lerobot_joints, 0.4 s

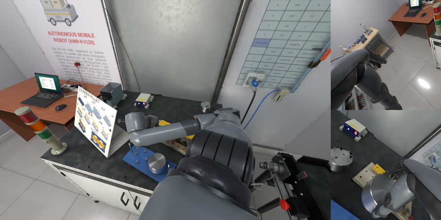R joints -11 67 -17 134 20 -111 122, 386 -430 159, 1 -8 -100, 9 -99 8, 81, tips 16 -2 125, 28 95 125, 6 96 125, -14 43 57. L joints 0 93 48 120 97 -98 32, 429 391 552, 0 0 -100, -100 0 0, 96, tips 17 13 122, 29 -106 123, 6 -107 125, -18 -107 121. Torso joints 804. Base. Head -60 40. Camera 93 -75 688, 38 -66 -65, -87 -49 0
{"right_j1.pos": -11.4, "right_j2.pos": 67.3, "right_j3.pos": -16.6, "right_j4.pos": 133.7, "right_j5.pos": 20.2, "right_j6.pos": -111.0, "right_j7.pos": 121.9, "right_grip.pos": 85, "right_thumb_x.pos": 16.3, "right_thumb_y.pos": -2.1, "right_thumb_z.pos": 124.5, "right_index_x.pos": 28.0, "right_index_y.pos": 95.0, "right_index_z.pos": 125.1, "right_middle_x.pos": 5.6, "right_middle_y.pos": 96.1, "right_middle_z.pos": 124.6, "right_ring_x.pos": -13.6, "right_ring_y.pos": 42.8, "right_ring_z.pos": 56.5, "left_j1.pos": -0.4, "left_j2.pos": 92.9, "left_j3.pos": 48.2, "left_j4.pos": 119.8, "left_j5.pos": 97.4, "left_j6.pos": -98.2, "left_j7.pos": 32.2, "left_grip.pos": 100, "left_thumb_x.pos": 16.9, "left_thumb_y.pos": 12.7, "left_thumb_z.pos": 121.9, "left_index_x.pos": 29.1, "left_index_y.pos": -106.0, "left_index_z.pos": 123.5, "left_middle_x.pos": 5.6, "left_middle_y.pos": -106.9, "left_middle_z.pos": 124.6, "left_ring_x.pos": -18.0, "left_ring_y.pos": -107.0, "left_ring_z.pos": 121.0, "t1.pos": 804.3, "forward.pos": 0.0, "left.pos": 0.0, "turn_left.pos": 0.0, "pan.pos": -60.4, "tilt.pos": 40.3}

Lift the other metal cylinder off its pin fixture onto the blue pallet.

{"right_j1.pos": 4.7, "right_j2.pos": 65.1, "right_j3.pos": -40.1, "right_j4.pos": 134.7, "right_j5.pos": 19.2, "right_j6.pos": -115.5, "right_j7.pos": 133.0, "right_grip.pos": 68, "right_thumb_x.pos": 17.7, "right_thumb_y.pos": 24.8, "right_thumb_z.pos": 125.7, "right_index_x.pos": 27.1, "right_index_y.pos": 81.3, "right_index_z.pos": 126.4, "right_middle_x.pos": 5.6, "right_middle_y.pos": 81.8, "right_middle_z.pos": 124.0, "right_ring_x.pos": -13.4, "right_ring_y.pos": 42.8, "right_ring_z.pos": 56.4, "left_j1.pos": -0.5, "left_j2.pos": 92.5, "left_j3.pos": 48.3, "left_j4.pos": 120.1, "left_j5.pos": 97.3, "left_j6.pos": -98.3, "left_j7.pos": 32.2, "left_grip.pos": 100, "left_thumb_x.pos": 16.9, "left_thumb_y.pos": 12.7, "left_thumb_z.pos": 121.9, "left_index_x.pos": 29.1, "left_index_y.pos": -106.0, "left_index_z.pos": 123.5, "left_middle_x.pos": 5.6, "left_middle_y.pos": -106.9, "left_middle_z.pos": 124.6, "left_ring_x.pos": -18.0, "left_ring_y.pos": -107.0, "left_ring_z.pos": 121.0, "t1.pos": 805.8, "forward.pos": 0.0, "left.pos": 0.0, "turn_left.pos": 0.0, "pan.pos": -60.3, "tilt.pos": 40.3}
